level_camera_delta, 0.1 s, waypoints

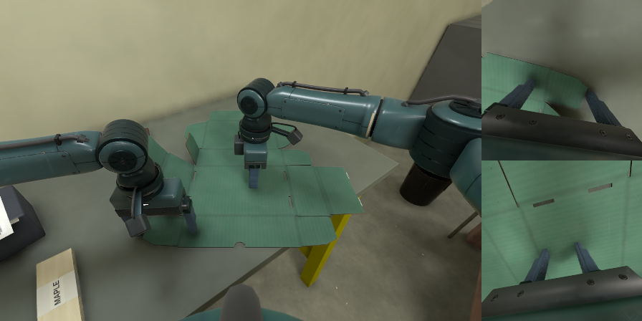R 31 414 410, 0 100 0, 0 0 -100, 50. L -152 413 259, 6 100 0, -100 6 -1, 101. Base. Head 0 42. Camera 428, 0 67 75, 100 0 0

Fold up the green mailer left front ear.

R501518499501499501500 L512502502500500499499 B500500500 E497500
